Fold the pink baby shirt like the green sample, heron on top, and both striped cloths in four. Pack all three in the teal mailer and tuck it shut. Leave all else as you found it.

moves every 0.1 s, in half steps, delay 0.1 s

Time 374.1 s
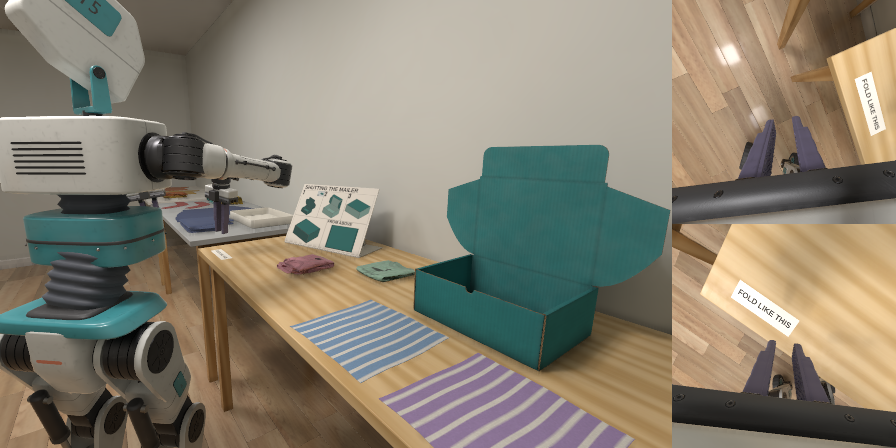C511 R384571576490599511587514454025e452511525 L318570579511599510592486537026e247510532

B489499562
L501500502 B489499556
B490500549
B492500542
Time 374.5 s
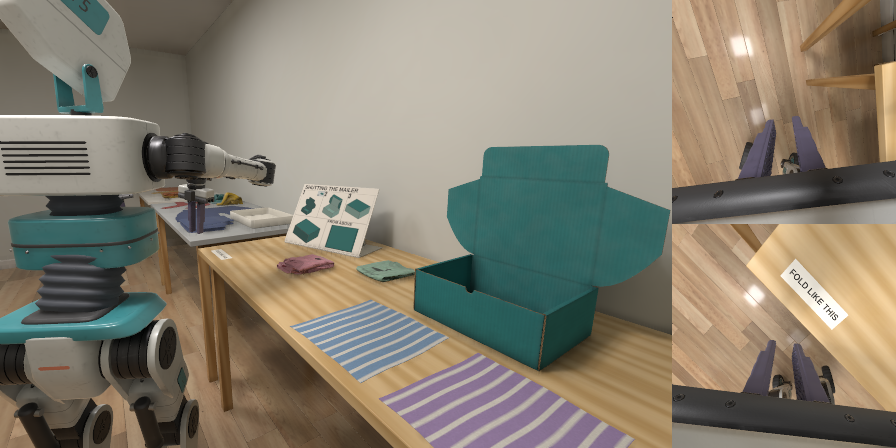C511 R362571575488599509594514470025e437511537 L296570567509599512584486552026e235510508

L501500502 B494500535
R503502500 B495500528
B496500520
L502500499 B498500512
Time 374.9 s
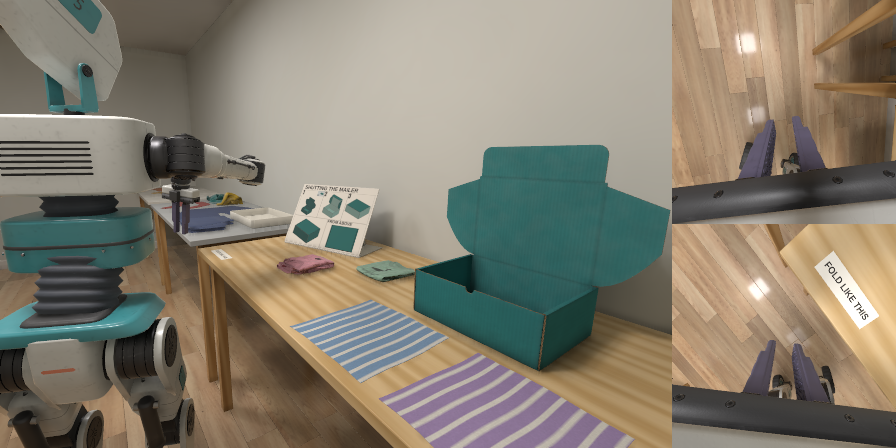C511 R351571573487599508597514478025e430511542 L286570559508599513579486560026e230510495

R501500502 L503500500 B498500504
B493500500
B484500499
B474500500
